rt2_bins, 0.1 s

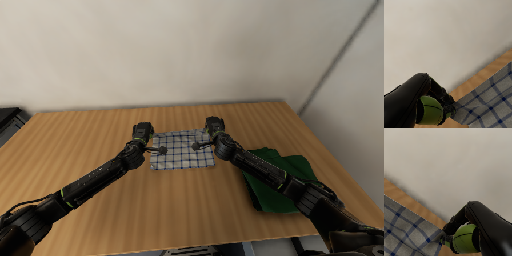R 594 -136 902, 59 1 -81, 81 2 59, 0, tips 15 40 125, 20 51 126, 7 47 126, -12 47 122, -28 49 109. L 593 142 896, 59 -3 -81, -81 4 -59, 0, tips 16 -42 125, 23 -51 126, 6 -47 126, -12 -47 122, -27 -49 110. Base. Head -6 46. Camera 104 -8 1418, 69 -7 -72, -10 -100 0

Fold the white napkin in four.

0 123 128 126 128 126 130 255 128 128 128 128 128 128 128 128 128 128 128 128 128 128 128 123 128 127 128 128 128 254 128 128 128 128 128 128 128 128 128 128 128 128 128 128 128 128 128 128 128 128
